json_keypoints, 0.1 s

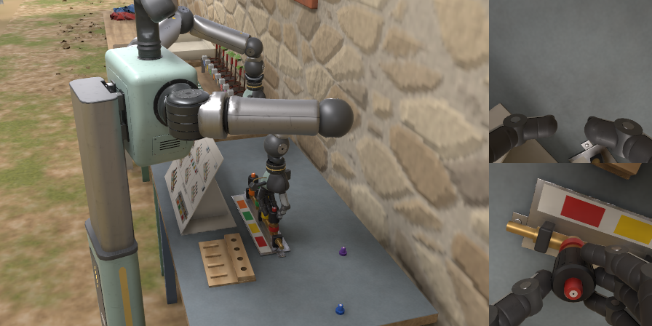R 375 -148 115, 0 -1 -100, -20 98 -1, 31, tips 0 -23 145, 23 17 146, 0 26 147, -23 18 145. L 559 344 199, 1 0 -100, 63 -77 1, 20, tips 0 20 129, 23 -102 129, 0 -18 130, -23 -102 129. Base. Camera -346 -1374 1006, 40 80 -45, 89 -45 0
{"right": {"points": [375.3, -146.7, 234.8, 379.8, -172.8, 115.0, 369.7, -122.9, 114.6], "thumb": [0.0, -22.8, 144.9], "index": [23.0, 17.3, 145.8], "middle": [0.0, 25.8, 146.8], "ring": [-23.0, 17.5, 145.2]}, "left": {"points": [558.6, 344.8, 319.1, 572.1, 329.0, 199.3, 546.8, 359.8, 199.0], "thumb": [0.0, 19.9, 129.0], "index": [23.0, -102.3, 129.1], "middle": [0.0, -17.6, 130.4], "ring": [-23.0, -102.5, 129.2]}, "base": [0.0, 0.0, 0.000]}

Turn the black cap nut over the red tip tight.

{"right": {"points": [373.9, -145.4, 234.9, 368.7, -164.2, 115.2, 378.5, -129.5, 114.7], "thumb": [0.0, -16.7, 142.7], "index": [23.0, 17.0, 145.2], "middle": [0.0, 18.3, 145.3]}, "left": {"points": [558.5, 345.5, 318.5, 572.1, 329.6, 198.7, 546.6, 360.7, 198.4], "thumb": [0.0, 20.0, 129.1], "index": [23.0, -102.5, 128.8], "middle": [0.0, -17.8, 130.3], "ring": [-23.0, -102.4, 129.3]}, "base": [0.1, 0.0, 0.000]}
